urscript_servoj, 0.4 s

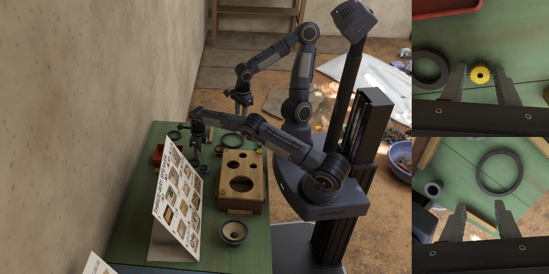R joints -17 -6 -23 126 -26 61 -21, 296 -296 196, 0 0 -100, 47 -88 0, 37. L joints -43 94 0 26 -15 75 23, 506 -253 15, 0 0 -100, -43 -90 0, 37. Torso joints 530. Base. Camera 655 1145 1209, -10 -78 -61, -99 13 1
servoj([-0.2981, -0.1128, -0.4047, 2.1926, -0.4536, 1.0598, -0.3715]) # right
rq_move(169) # right
servoj([-0.7549, 1.6323, -0.0028, 0.4548, -0.2578, 1.3003, 0.4069]) # left
rq_move(170) # left
set_torso([0.530])
set_base([0.000, 0.000, 0.0000])

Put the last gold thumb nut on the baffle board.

rq_move(255) # left
set_base([0.000, 0.000, -0.0001])
